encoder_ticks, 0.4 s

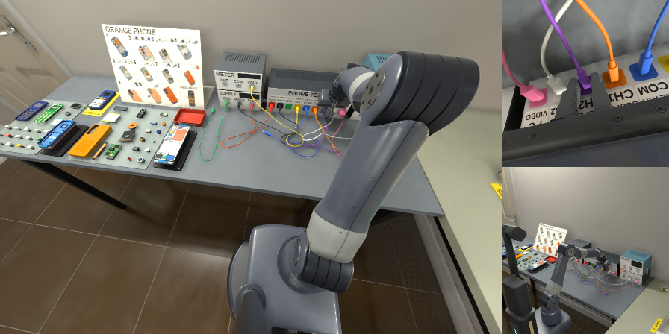R joints 9 36 73 5 44 -11, 651 -79 871, 45 -1 -89, 2 100 0, 19. Torso joints 343. Base. Camera 10 162 1355, 53 7 -84, 13 -99 0
2150,2458,2882,2105,2554,1924,19,343,0,0,2048

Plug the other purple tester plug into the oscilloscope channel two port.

2151,2445,2888,2105,2561,1924,23,343,0,0,2048
